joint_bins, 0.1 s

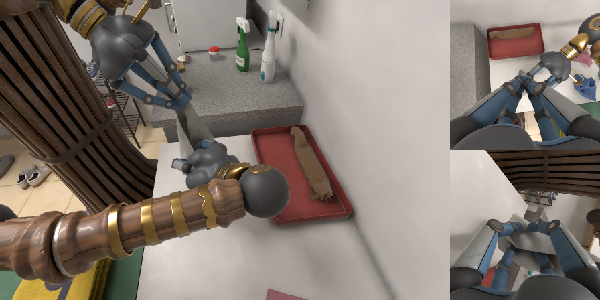R joints 37 78 -88 73 133 -110 -65, 609 -148 982, -74 41 -53, -4 76 65, 22, tips 0 -21 179, 21 0 179, 0 20 179, -21 0 179. L joints 6 113 -88 112 79 -104 -105, 598 -115 1168, 59 18 -79, 74 -50 44, 0, tips 0 7 182, 11 -2 184, 0 -11 182, -11 -1 182. Torso joints 269. Base. Camera 834 -444 1419, -26 62 -74, 94 33 -5

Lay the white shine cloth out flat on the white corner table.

127 127 128 126 127 127 126 28 128 128 128 128 128 128 128 128 128 128 128 128 128 128 128 128 128 128 128 0 128 128 128 128 128 128 128 128 128 128 128 128 128 128 128 128
